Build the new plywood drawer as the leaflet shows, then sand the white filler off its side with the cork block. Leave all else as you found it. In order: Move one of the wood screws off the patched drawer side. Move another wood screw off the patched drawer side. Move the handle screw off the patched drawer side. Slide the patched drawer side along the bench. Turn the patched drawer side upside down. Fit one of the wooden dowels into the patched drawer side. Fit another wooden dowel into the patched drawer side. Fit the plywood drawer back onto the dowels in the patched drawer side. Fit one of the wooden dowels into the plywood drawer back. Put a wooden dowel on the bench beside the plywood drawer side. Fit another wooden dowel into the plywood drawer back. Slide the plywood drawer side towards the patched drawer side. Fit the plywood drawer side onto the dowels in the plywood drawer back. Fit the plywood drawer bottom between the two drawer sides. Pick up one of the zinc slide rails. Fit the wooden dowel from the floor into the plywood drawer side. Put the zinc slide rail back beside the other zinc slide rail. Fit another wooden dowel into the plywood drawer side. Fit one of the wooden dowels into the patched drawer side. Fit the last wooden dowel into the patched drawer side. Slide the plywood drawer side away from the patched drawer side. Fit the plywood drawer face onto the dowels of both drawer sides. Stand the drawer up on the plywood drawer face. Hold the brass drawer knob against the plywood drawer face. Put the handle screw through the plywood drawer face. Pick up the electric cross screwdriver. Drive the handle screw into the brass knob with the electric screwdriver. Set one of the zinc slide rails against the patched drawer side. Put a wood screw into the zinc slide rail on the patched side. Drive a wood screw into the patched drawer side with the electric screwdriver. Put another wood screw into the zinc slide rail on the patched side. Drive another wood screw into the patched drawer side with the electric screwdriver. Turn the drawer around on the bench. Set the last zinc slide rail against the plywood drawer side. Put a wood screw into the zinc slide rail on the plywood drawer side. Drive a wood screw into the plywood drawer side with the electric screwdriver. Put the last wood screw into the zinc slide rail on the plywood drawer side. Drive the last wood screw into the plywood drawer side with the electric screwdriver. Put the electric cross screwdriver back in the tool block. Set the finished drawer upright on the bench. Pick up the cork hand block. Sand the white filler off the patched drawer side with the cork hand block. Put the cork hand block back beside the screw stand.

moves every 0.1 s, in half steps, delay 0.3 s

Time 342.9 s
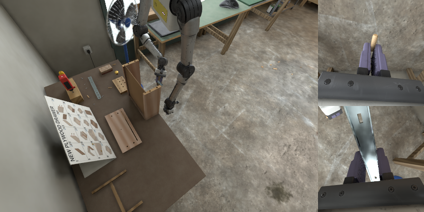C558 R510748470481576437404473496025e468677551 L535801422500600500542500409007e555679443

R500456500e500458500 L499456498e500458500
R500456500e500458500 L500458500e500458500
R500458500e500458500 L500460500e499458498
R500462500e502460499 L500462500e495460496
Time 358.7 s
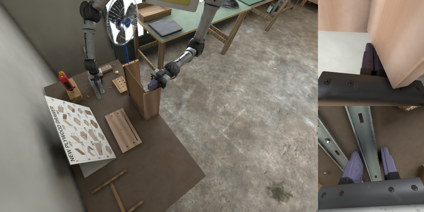C558 R390729446501600501589499545037e395624502 L494646369435500424576500435000e570657471

R507464492502528499500
R515476487502546499500
R521490482500560500500
R529496481500568500500
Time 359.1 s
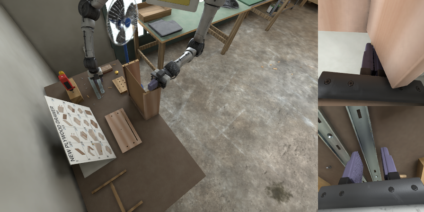C558 R391724446501600500591499541037e392621504 L494646369435500424576500435000e570657471

R526496481500570500500
R525496479500570500500
R525496479500570500500
R526496481500570500500
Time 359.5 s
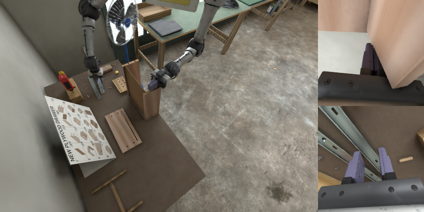C558 R395720443501600500600499501030e393622505 L494646369435500424576500435000e570657471

R525496479500570500500
R523496481501570502500e515516494
R525496479501570502500e515516494
R525494479500570500500e518518494
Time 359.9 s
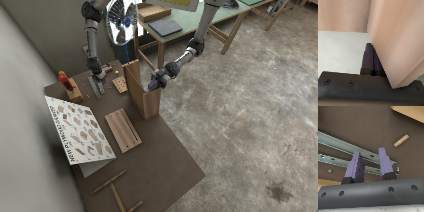C558 R400719438501600500587499451030e396626505 L494646369435500424576500435000e570657471

R524496482500568500500
R519498486500556500500
R515498489500540500500
R506498495500522500500
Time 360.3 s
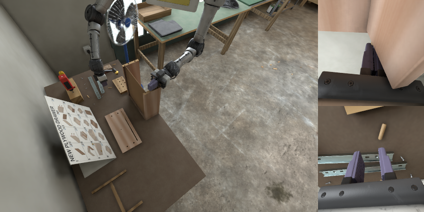C558 R405718434501600500551499414030e400630504 L494645369435500424576500435000e569657471

hold
hold
R499520498500500500500
R500538500500502500500
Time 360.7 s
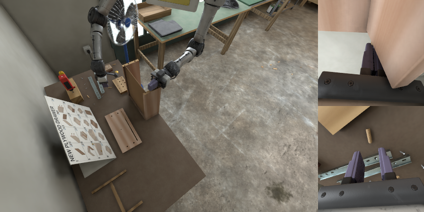C558 R409718432501600500522500402030e403632503 L494646369435500424576500435000e570657471

R503540500
R502536499501502502500
R499530498
R500522500 L500500500
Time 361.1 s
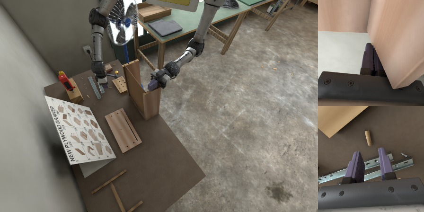C558 R408722431501600500521500402030e405634502 L494646369435500424576500435000e570657471

R498512501
hold
R500502500
R500502500500500500471
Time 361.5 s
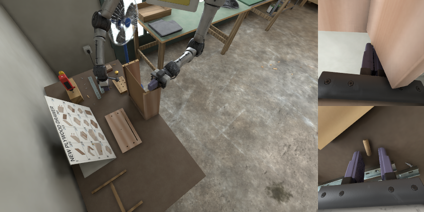C558 R409728431500600500520500402030e409637499 L494646369435500424576500435000e570657471

hold
hold
hold
hold
hold
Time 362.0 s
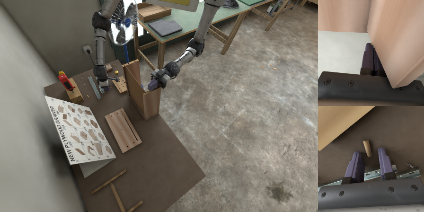C558 R409729431500600500520500402029e409637499 L494646369435500424576500435000e570657471

hold
hold
hold
hold
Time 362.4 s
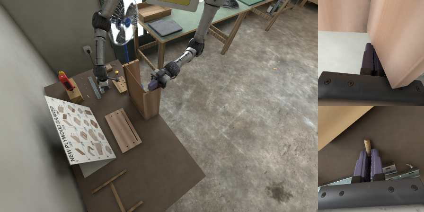C558 R409729431500600500520500402007e409637499 L494646369435500424576500435000e570657471

R501488502 L508496511
R498474501 L519494519
R490452493500498503500 L537492523
R480436483499498506500 L552492517
R465424469500496510500 L572494500
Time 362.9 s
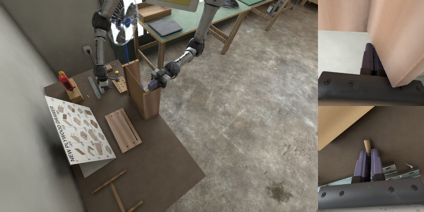C558 R409728431500600500520500402006e408637500 L495645370435500424576500435000e570657472

R450418459499496516500e464464482 L585498484
R444416451500494517500 L593498474
R443416453500494517500 L593498474500500500500
R443414453499494518500 L594500473
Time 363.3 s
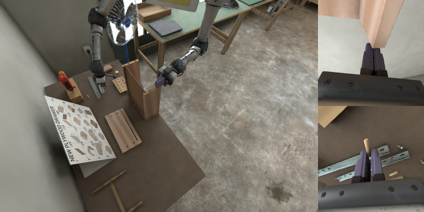C558 R404715428495600500521501402006e403632501 L505644373435500424576500435000e580657475

R443414453499494518500 L591502475
R444414451500494517500 L575500480
R444416454500496517500 L554500485
R442414458499496518500 L527500493
